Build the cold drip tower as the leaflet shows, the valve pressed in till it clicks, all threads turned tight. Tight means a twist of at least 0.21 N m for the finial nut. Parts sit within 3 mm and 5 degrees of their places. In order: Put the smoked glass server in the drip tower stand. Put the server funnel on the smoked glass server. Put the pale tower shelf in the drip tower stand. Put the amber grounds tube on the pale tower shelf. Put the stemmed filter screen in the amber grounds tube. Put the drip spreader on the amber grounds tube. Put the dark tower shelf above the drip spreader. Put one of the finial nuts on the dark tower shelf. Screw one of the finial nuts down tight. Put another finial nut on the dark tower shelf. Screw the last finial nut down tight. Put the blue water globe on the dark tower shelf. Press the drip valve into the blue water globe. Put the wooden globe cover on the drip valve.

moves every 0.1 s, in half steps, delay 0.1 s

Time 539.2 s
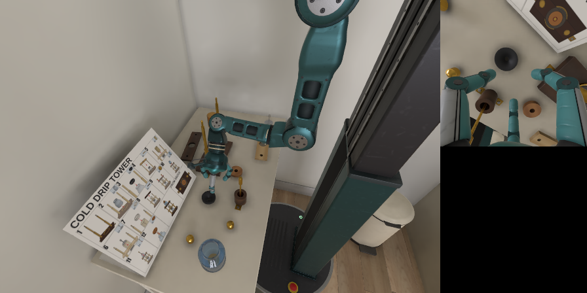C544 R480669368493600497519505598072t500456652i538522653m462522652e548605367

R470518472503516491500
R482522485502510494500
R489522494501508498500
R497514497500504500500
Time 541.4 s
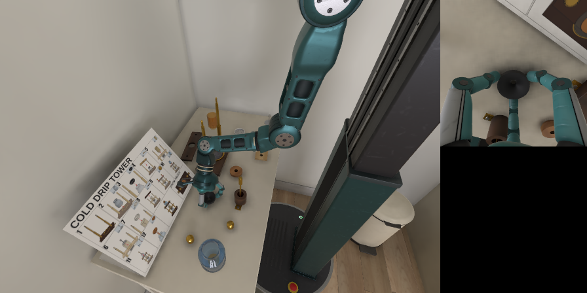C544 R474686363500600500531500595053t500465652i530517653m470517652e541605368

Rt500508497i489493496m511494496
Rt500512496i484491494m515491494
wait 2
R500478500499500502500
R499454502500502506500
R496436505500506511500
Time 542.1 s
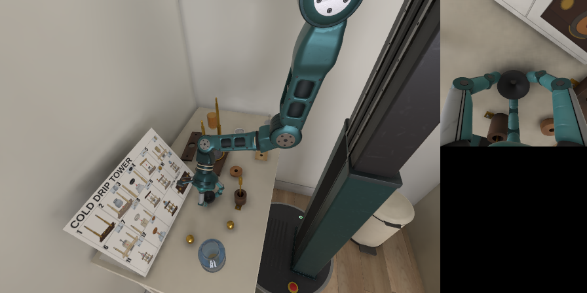C544 R474681363498600500532501595052t500465652i530517652m471517652e543605368

R495426509498510516500
R487412517498512523500
R480404527499516527500
R470404536500518530500
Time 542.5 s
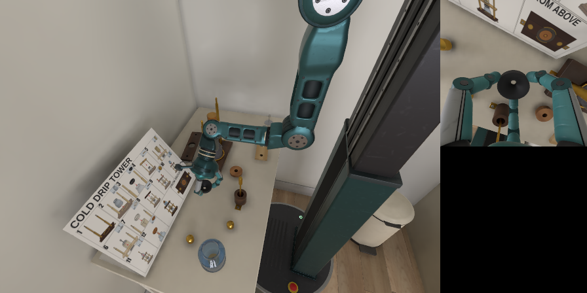C544 R471663366483598499539507592052t500465652i530517652m471517652e552605366

R463406542502520530500
R459410549502522530500
R456414556502524529500
R455418560501526526500
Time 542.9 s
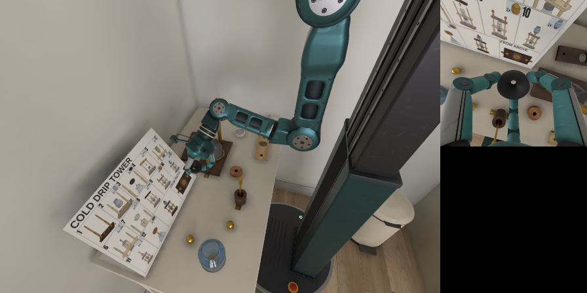C544 R462644377462592504551517585052t500465652i530517652m471517652e554605365

R453420564500528523500
R454424566498530518500
R457424570497532514500
R465424572495534509500
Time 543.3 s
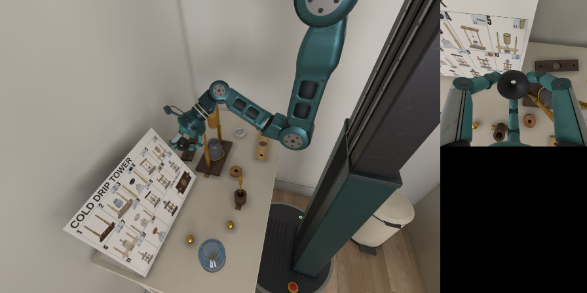C544 R453627391452587513565526572052t500465652i530517652m471517652e547605368

R477422575492534504500
R497424571491536497500
R518430566488536493500
R542442554484534490500
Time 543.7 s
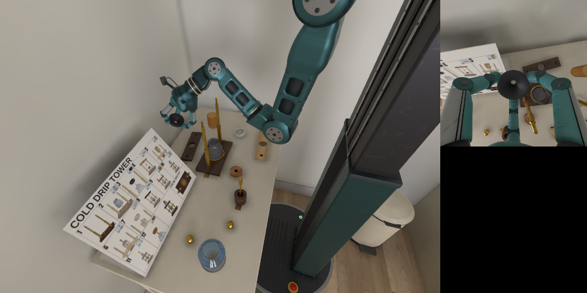C544 R452611406456588518581530551052t500465652i530517652m471517652e536604375

R561454544485534488500
R570472534486534486500
R574490529485532484500
R571514528483530481500
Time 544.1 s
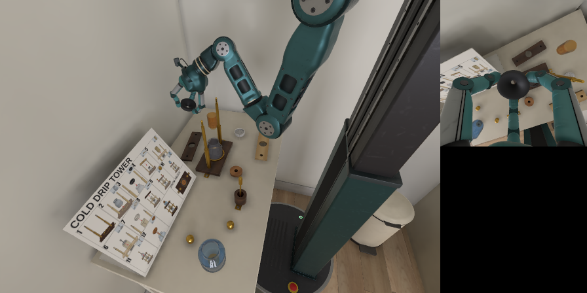C544 R466605414469594517593526526052t500465652i530517652m471517652e535603379

R561538527483530481500
R547560524483530481500
R533574521483530481500
R521582518483530481500
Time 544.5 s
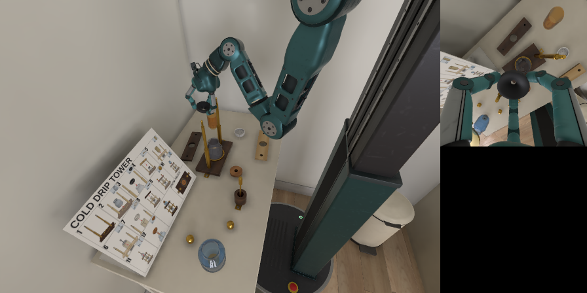C544 R477616419484598509599516503052t500465652i530517652m471517652e538604377

R513588516485530482500
R506594513487528483500
R503598510489522483500
R504594508493514489500
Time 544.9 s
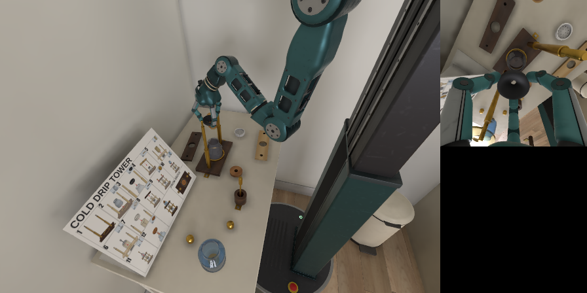C544 R479636422498600500598502482052t500465652i530517652m471517652e540604375

R502584505
R502570501
R500554500
R500544500
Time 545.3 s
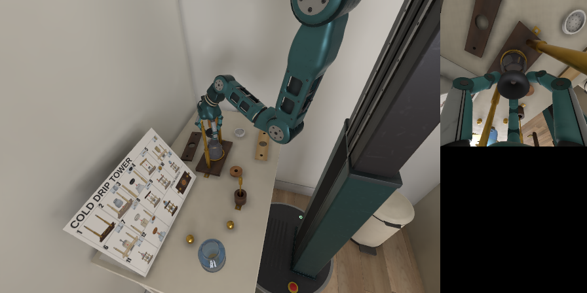C544 R480651422500600499598499479052t500465652i530517652m471517652e542605373

R500536500
R500522500
hold
hold
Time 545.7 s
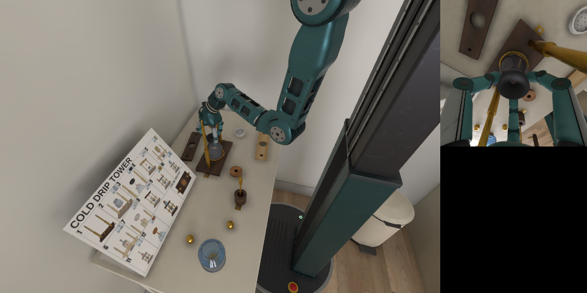C544 R479656422500600499598500479052t500465652i530517652m471517652e543605372

hold
R501502498
R501506498501500503500
R503510497
R503510499
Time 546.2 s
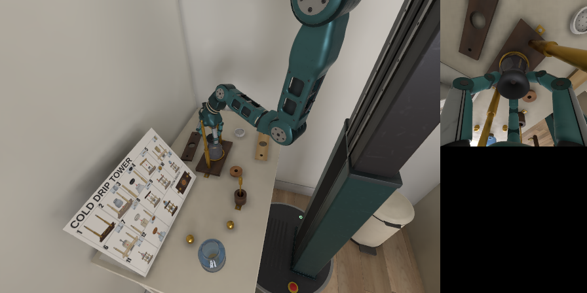C544 R480657422499600500598501479052t500465652i530517652m471517652e544605371

R500510500
R500510500
R500510500
R500510500
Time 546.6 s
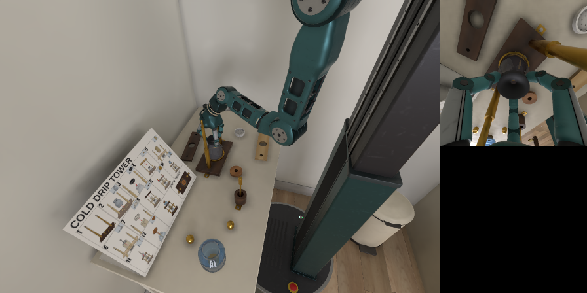C544 R480660422499600500598501480052t500465652i530517652m471517652e544605371

R500508500
R500506500
hold
Rm514493496
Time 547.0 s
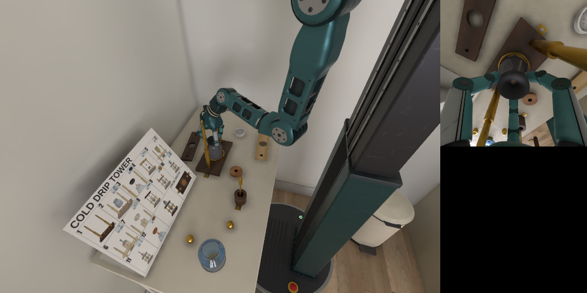C544 R480661422499600500598501479052t500465652i530517652m471517652e544605371

hold
Rt500508497i489494496m510495497
Rt500503499i496498499m504498499
Rt500499500i501500500m499500500
Rt500499500i501501500
R500500500t500498500i501501500m499501500
R500484500t500498500i502501500m498501500
R500466500t500497500i502501500m498501500
R501454498499500502500t500492500i507504500m493504500
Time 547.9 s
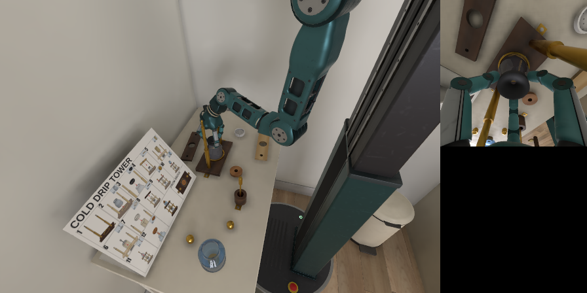C544 R480659422499600500598501480058t500462652i532519652m468518652e544605371

R501444496t500487500i512507500m488507500
R504432495503496503500t500484500i515509500m485509500
R510422497507492505500
R531430507512484509500m493504500
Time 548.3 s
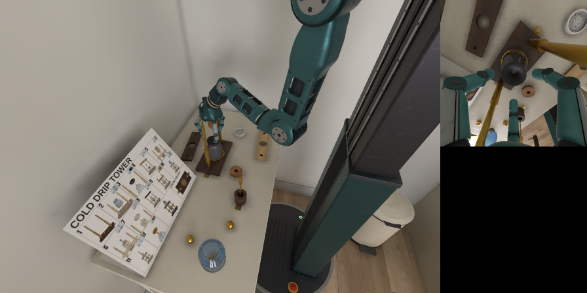C544 R480646421496600502598504481086t500448652i544526653m456525652e544605371

R556448521517476513500
R571478533519472511500
R577502539523472508500
R580520542526474505500
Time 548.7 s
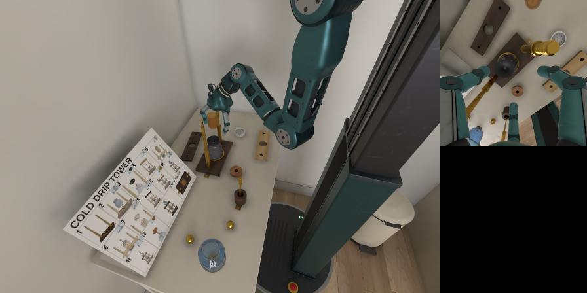C544 R492637426487598513599513499095t500444652i548528652m452528652e549605365

R584532544525478501500
R587540543520486497500
R589546543514494492500
R589550541504504489500
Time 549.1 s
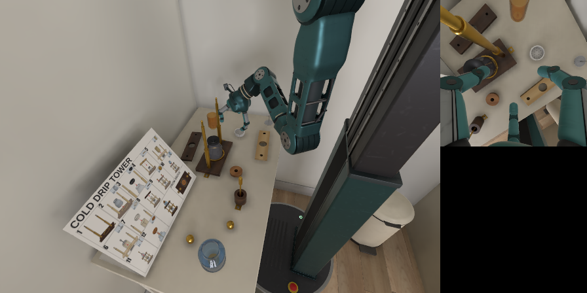C544 R510644436483595526598513515095t500444652i549528652m452528652e549605360

R586552538494514487500
R583552530483522487500
R579552523478526490500
R572552514477528494500
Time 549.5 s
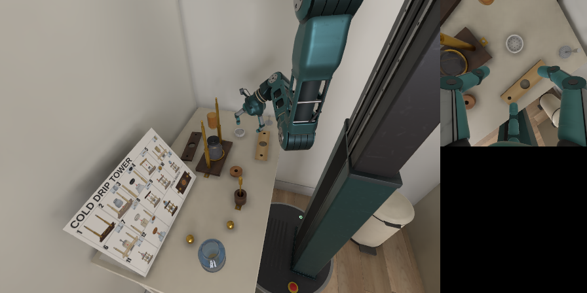C544 R528655443493598521600506504095t500444652i549528652m452528652e548605366

R563550504477528494500
R551548493479524494500
R542546485482522496500
R528542481488516498500
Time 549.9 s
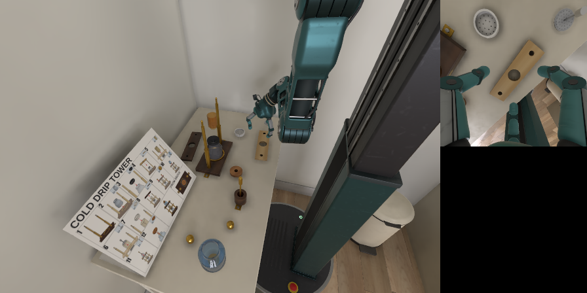C544 R541665442499600506599502485095t500444652i549528652m452528652e548605371

R517538483492510499500
R509536488496506499500
R503530492498502499500
R499518497
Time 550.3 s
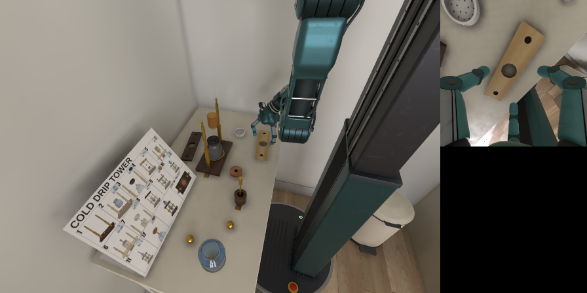C544 R544674439499600500597501477095t500444652i549528652m452528652e549605371

R500506500
hold
hold
R498520499
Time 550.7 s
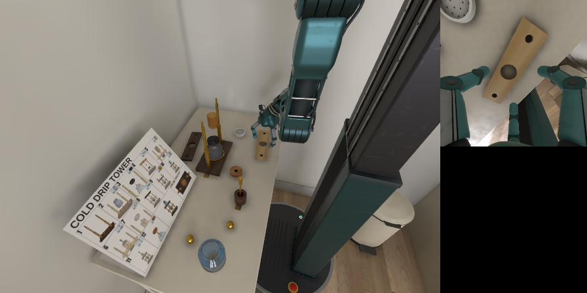C544 R544675439499600500597501478095t500444652i549528652m452528652e549605371

R497540501501500498500
R499544502
R500536500t500502500i498499500m502499500
R501528498t500506500i493496500m506496500
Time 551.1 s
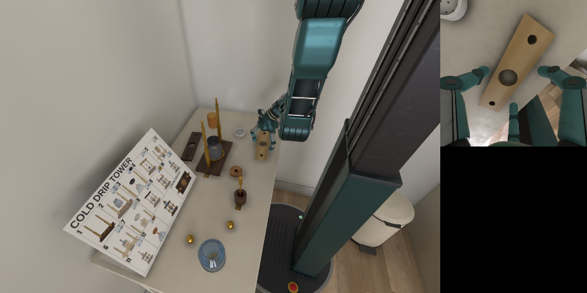C544 R544683439500600500597500478095t500444652i548528652m452528652e549605373

R500520500t500502500i498499500m502499500
R500510500
hold
hold
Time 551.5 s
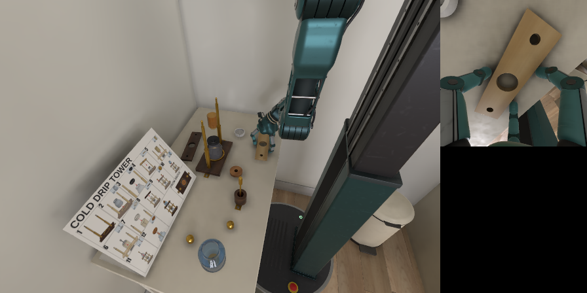C544 R544686439500600500597500478090t500447652i546527652m454527652e549605374

R500500500t500503500i497498500m503498500
Rt500505500i496497500m504497500
hold
Rt500505500i496497500m504497500
Rt500505500i496498500m504498500
Rt500499500i496498500m504498500
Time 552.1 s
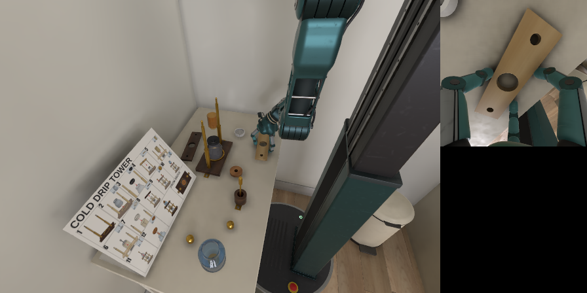C544 R544686439500600500597500478079t500452652i541524652m459524653e549605374

Rt500499500i496498500m501500500
Ri496498500
Rt500505500i496498500m504497500
Rt500513498i488493497m514492497
Rt500520496i481488494m522487494
Rt500521496i479488494m521488494
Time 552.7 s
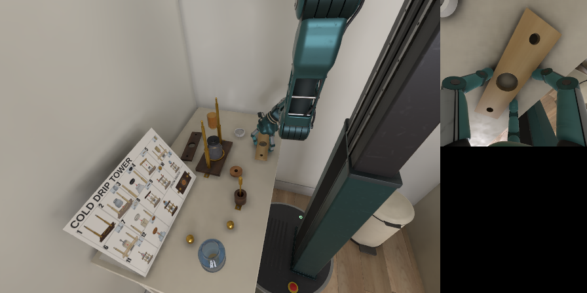C544 R544686439500600500597500478072t500451652i536521652m464521652e549605374

Rt500522495i484490495m515490495
Rt500522496i490493497m510493497
Ri493493498m507494498
Ri493492498m507493498
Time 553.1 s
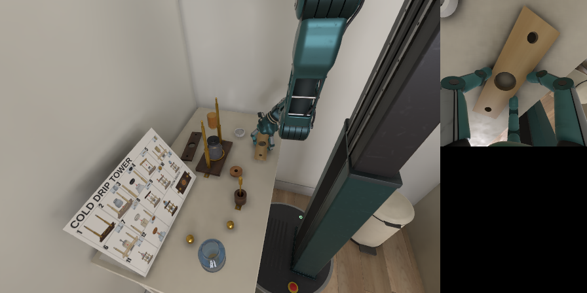C544 R544686439500600500597500478064t500449652i530517650m470517651e549605374

Ri493491498m507492498
R500496500i493490497m506491497
R500480500i494490497m506490497
R498458499i494489497m506489497
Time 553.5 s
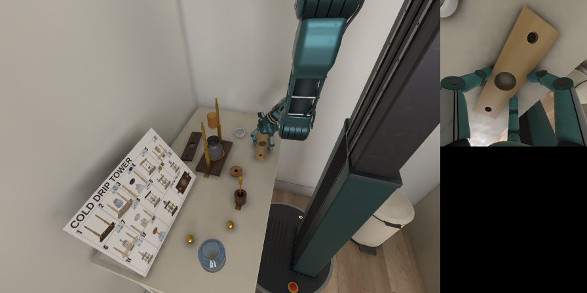C544 R544685439500600500597500478064t500449652i530517651m470517651e549605373

R498438499504502500500i495488497m505489497
R496426499511502500500i487492495m513492495
R492412504518504502500
R486402510523504506500
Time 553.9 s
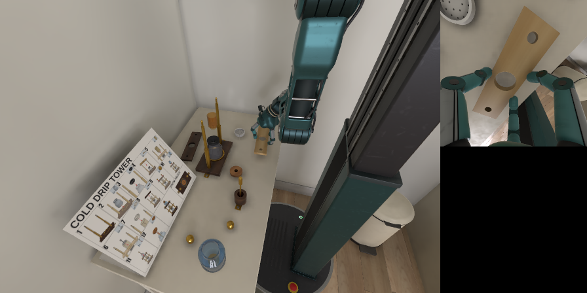C544 R543672439500600506597501477064t500449652i530517651m470517651e548605366

R479398516526506510500
R471398521526506510500
R461402524525506513500
R455404524522504515500
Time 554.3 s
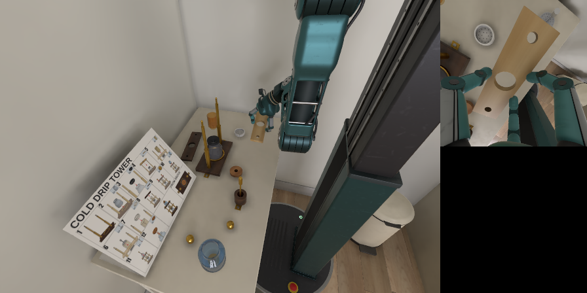C544 R538650443495597525596512474064t500449652i530517651m470517650e546605360

R447406517515504516500
R441408510509502516500
R434414501503502514500
R428418493496500511500
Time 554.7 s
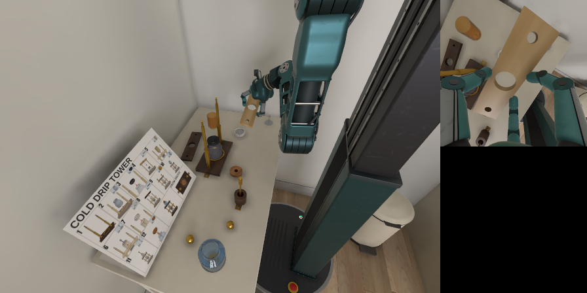C544 R526630446485593534593525473064t500449652i530517651m470517650e548605361

R423424482489500507500
R420432473484500503500
R416440463480498497500
R415446454477498492500
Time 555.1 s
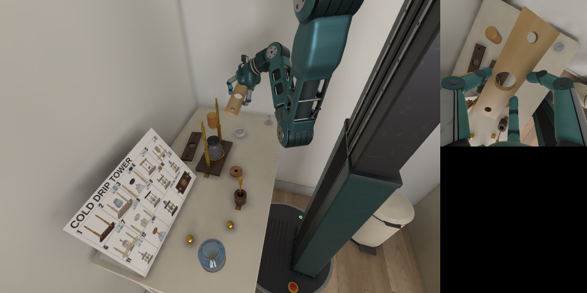C544 R510615442482595526592525471064t500449652i530517651m470517650e546605372

R416456446474498488500
R419468442475498487500
R428480441480498486500
R439492446484498486500
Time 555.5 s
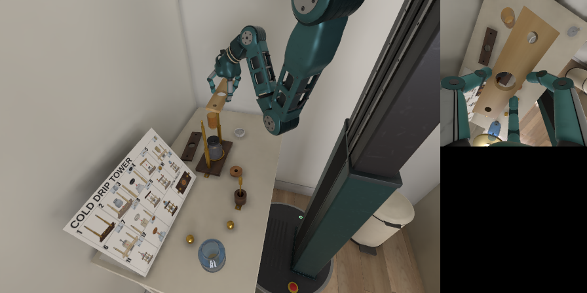C544 R493607430491599510594511469064t500449652i530517651m470517650e536602384

R453504455487500489500
R466512466490500492500
R482522480
R495526492496498499500
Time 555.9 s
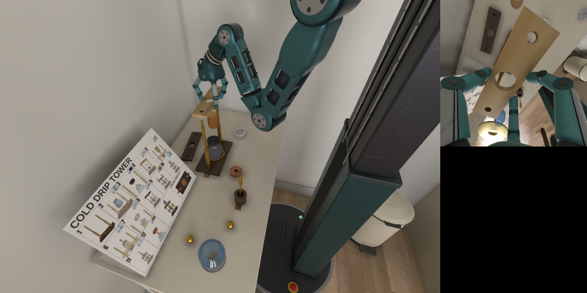C544 R484608421499600501595501469064t500449652i530517651m470517650e531602384

R501518498
R500506500500500500500
hold
hold
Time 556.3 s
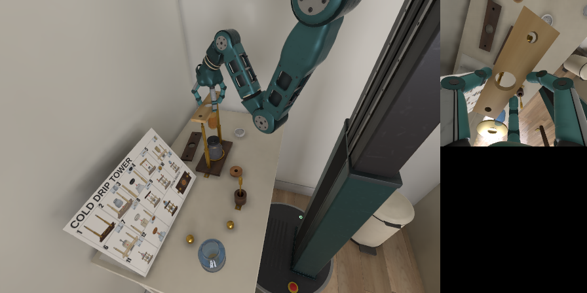C544 R483612421500600500595500469064t500449652i530517651m470517650e532602383

hold
R502504501501500503500
R504508500
R504510500
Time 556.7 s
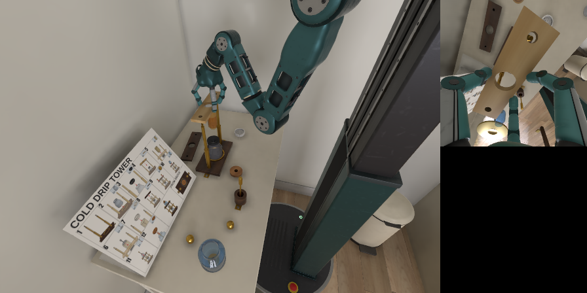C544 R484613421499600501595501469064t500449652i530517651m470517650e533603382

R501510498
R500510500
R500510500
R500510500
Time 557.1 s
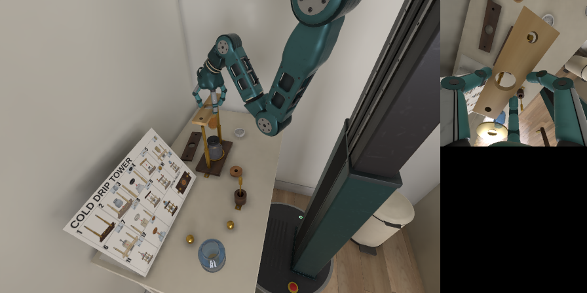C544 R484615421499600501595501469064t500449652i530517651m470517650e535603381

R500510500
R500510500
R500512500
R500512500
